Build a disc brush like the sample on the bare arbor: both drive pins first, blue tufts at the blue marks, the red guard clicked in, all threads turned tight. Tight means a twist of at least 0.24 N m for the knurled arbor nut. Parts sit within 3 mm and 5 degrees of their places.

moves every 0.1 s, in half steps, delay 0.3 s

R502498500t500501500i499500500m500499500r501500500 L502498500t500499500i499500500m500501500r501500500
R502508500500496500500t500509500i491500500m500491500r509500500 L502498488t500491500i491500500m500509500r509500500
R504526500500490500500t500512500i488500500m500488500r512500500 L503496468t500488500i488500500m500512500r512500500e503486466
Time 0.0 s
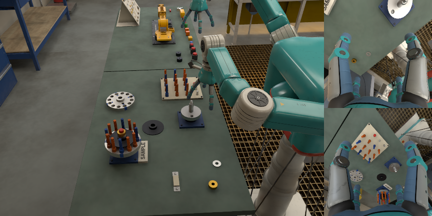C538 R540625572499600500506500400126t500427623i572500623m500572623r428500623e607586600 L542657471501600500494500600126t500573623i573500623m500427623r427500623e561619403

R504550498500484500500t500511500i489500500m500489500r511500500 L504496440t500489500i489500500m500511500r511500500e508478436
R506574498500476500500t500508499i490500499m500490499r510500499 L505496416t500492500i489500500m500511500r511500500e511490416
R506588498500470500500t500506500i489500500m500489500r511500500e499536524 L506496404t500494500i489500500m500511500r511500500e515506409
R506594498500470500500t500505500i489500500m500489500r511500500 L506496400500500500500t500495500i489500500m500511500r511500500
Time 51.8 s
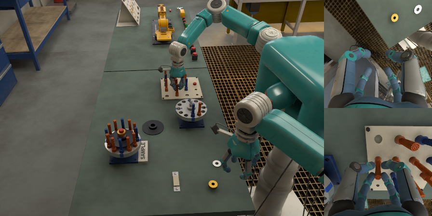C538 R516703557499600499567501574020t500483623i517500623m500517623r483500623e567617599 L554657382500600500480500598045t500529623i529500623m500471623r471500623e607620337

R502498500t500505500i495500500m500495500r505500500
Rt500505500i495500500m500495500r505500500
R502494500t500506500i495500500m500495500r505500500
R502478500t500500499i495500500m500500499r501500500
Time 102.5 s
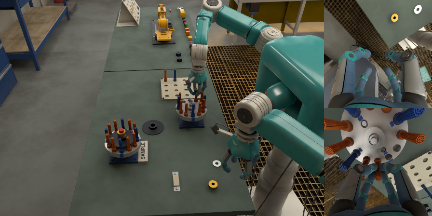C538 R538689522500600501481499598013t500488623i513500622m500514623r487500622e558613588 L554657382500600500480500598045t500529623i529500623m500471623r471500623e607620337

R502476500
R502452502
R498426510
R489414524t500498500i502500500m500501500r498500500
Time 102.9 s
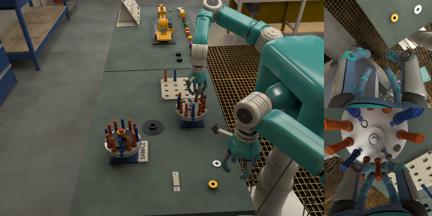C538 R538688522500600501481499598018t500485623i515500623m500516623r484500623e558613588 L554657382500600500480500598045t500529623i529500623m500471623r471500623e607620337

R474442555500496500500e539480529
R459482583
R454512594500496498500
R454526594500494500500
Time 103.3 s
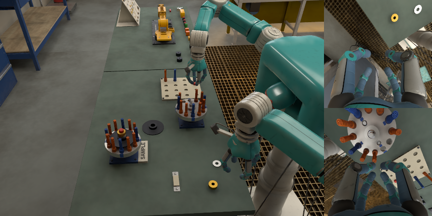C538 R536673526499600501481499598019t500484623i516500623m500516623r484500623e562607591 L554657382500600500480500598045t500529623i529500623m500471623r471500623e607620337

R454530592500494500500
R454530592500494500500
R454530592500494502500
R452530592498494502500
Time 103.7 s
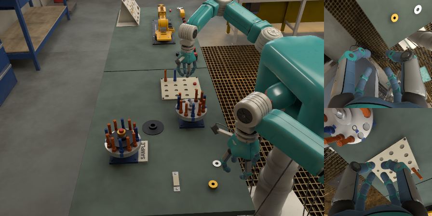C538 R524677549500600500476500597021t500483623i517500623m500517623r483500623e573610601 L554657382500600500480500598045t500529623i529500623m500471623r471500623e607620337

R454530592e504510506
R454530592500496500500e496508500
R454530592500494500500
R455534590500494502500
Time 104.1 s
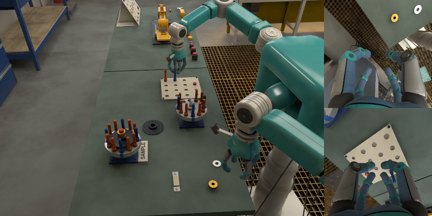C538 R515683567500600499473501596021t500483623i517500623m500517623r483500623e575613604 L554657382500600500480500598045t500529623i529500623m500471623r471500623e607620337

R459544583500494502500
R467552567
R483554537
R496546512500498502500
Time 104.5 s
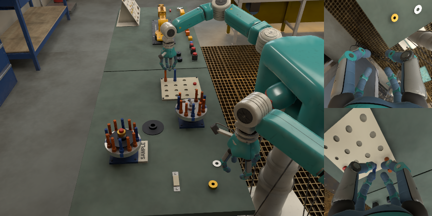C538 R504691587499600499469501595021t500483623i517500623m500517623r483500623e573616604 L554657382500600500480500598045t500529623i529500623m500471623r471500623e607620337

R502526500
R502506498
hold
hold
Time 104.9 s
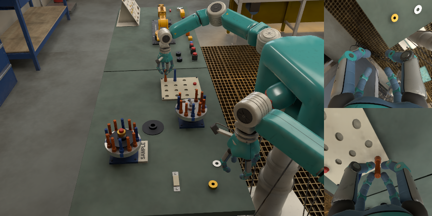C538 R501703594499600498468501595021t500483623i517500623m500517623r483500623e569623602 L554657382500600500480500598045t500529623i529500623m500471623r471500623e607620337

R502498500t500505500i496500500m500495500r505500500
R502500502502500500500
Rt500505500i496500500m500495500r506500500
Rt500505500i495500500m500494500r506500500
Rt500505500i495500500m500494500r506500500
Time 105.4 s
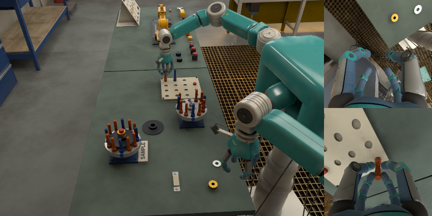C538 R501703594499600498468501595019t500484623i517500623m500516623r483500623e569623602 L554657382500600500480500598045t500529623i529500623m500471623r471500623e607620337

R502494500t500501500i495500500m500496499r506500499
R502476496t500501500i498500500r503500499
R504456488t500508495i490500494m500488493r512500493
R514448458500502500500t500514491i482500488m500480487r520500487
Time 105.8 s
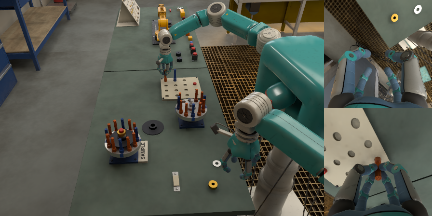C538 R501703594499600499468500595008t500489624i512500624m500511625r489500624e569623602 L554657382500600500480500598045t500529623i529500623m500471623r471500623e607620337

R525450425500506500500t500518488i477500483m500474482r526500481
R530460407500506500500t500517490i478500485m500475483r525500483
R532472401500506500500e496478492
R532478397t500511494i485500491m500482489r518500489
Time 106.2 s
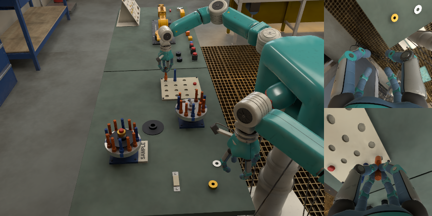C538 R502696590499600499468500595006t500490623i510500623m500510623r490500624e571620603 L554657382500600500480500598045t500529623i529500623m500471623r471500623e607620337

R532480397498504498500
R534480399498506498500t500512493
R532478397500506500500
R532478397500506500500
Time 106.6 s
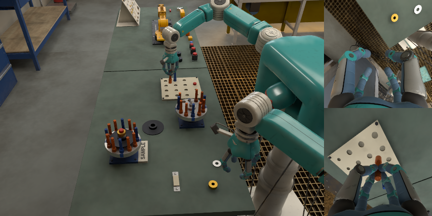C538 R509689568499600500472500596005t500491623i510500622m500510623r491500623e571615602 L554657382500600500480500598045t500529623i529500623m500471623r471500623e607620337

R532480399500506500500e465488463
R532482399500506500500e462484455
R532484403e462488453
R525494423498504498500e468496459
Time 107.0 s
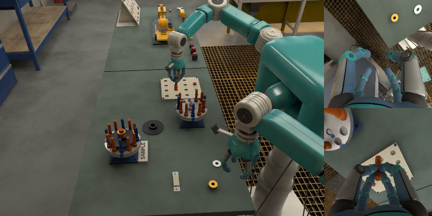C538 R517685542500600499477500597006t500491623i510500622m500510623r491500623e563613594 L554657382500600500480500598045t500529623i529500623m500471623r471500623e607620337

R518506451
R509506476
hold
hold
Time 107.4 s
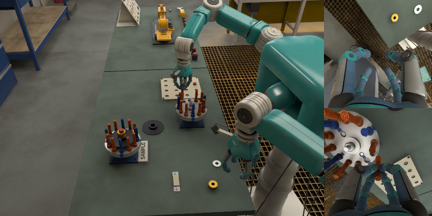C538 R523683523500600499480501598006t500491623i510500622m500510623r491500623e556611585 L554657382500600500480500598045t500529623i529500623m500471623r471500623e607620337

hold
hold
hold
hold
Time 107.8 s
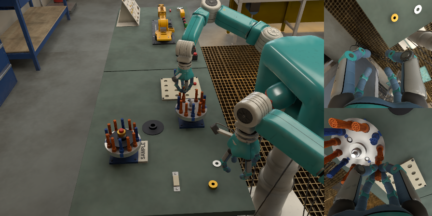C538 R523684522500600499480501598006t500491623i510500622m500510623r491500623e556612585 L554657382500600500480500598045t500529623i529500623m500471623r471500623e607620337

hold
R502500500502500500500
R502506500504500496500
R502508500
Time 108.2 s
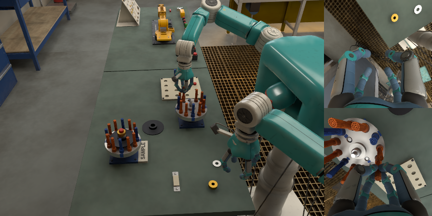C538 R523684522500600499480501598006t500491623i510500622m500510623r491500623e556612585 L554657382500600500480500598045t500529623i529500623m500471623r471500623e607620337

R502508500
R502508500
R502508500
R502506500t500506497i492500496m500491496r510500495
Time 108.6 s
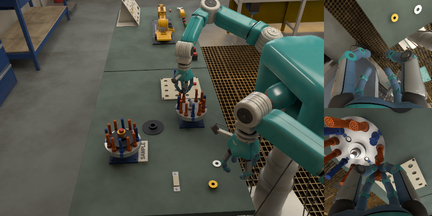C538 R523686522502600501480500598006t500491623i510500622m500510623r491500623e554612583 L554657382500600500480500598045t500529623i529500623m500471623r471500623e607620337

R502506500t500501500i499500500m500499500r501500500
R502506500t500498500i501500500m500501500r499500500
Rt500497499i502500499m500502499r498500499
Rt500496499i504500499m500503499r497500499
